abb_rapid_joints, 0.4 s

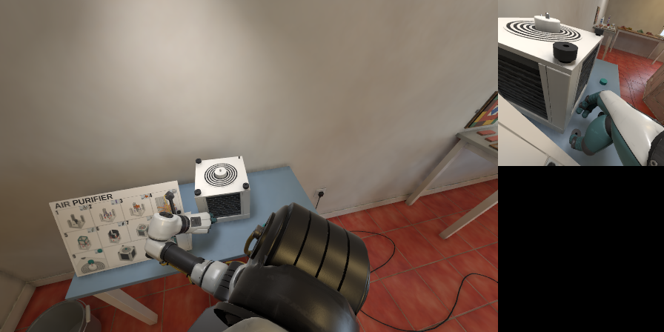R joints 13 2 73 -39 -101 146, 396 -390 78, 27 -32 -91, -77 -64 0, 42, tips 15 19 124, 24 75 125, 6 75 125, -10 40 66, -21 39 59. Torso joints 446. Base. Head -64 42. Camera 28 -79 795, 33 -67 -67, -90 -44 0
MoveAbsJ [12.9,2.5,72.7,-38.7,-100.6,145.5], vmax, fine, tool0;
g_MoveTo 41.5;
Set_thumb [14.8,18.6,124.3];
Set_index [23.9,75.0,125.3];
Set_middle [6.1,75.2,125.2];
Set_ring [-9.9,40.1,66.0];
Set_little [-21.2,39.5,59.2];
Set_torso [445.7];
Set_base [0.0,0.0,0.0];
Set_head [-63.9,42.0];

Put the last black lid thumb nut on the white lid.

MoveAbsJ [13.0,2.3,71.1,-39.0,-99.4,146.6], vmax, fine, tool0;
g_MoveTo 41.4;
Set_thumb [14.9,18.6,124.4];
Set_index [23.9,75.6,125.4];
Set_middle [6.1,75.4,125.2];
Set_ring [-9.9,40.0,65.9];
Set_little [-21.7,39.5,58.6];
Set_head [-63.8,42.0];
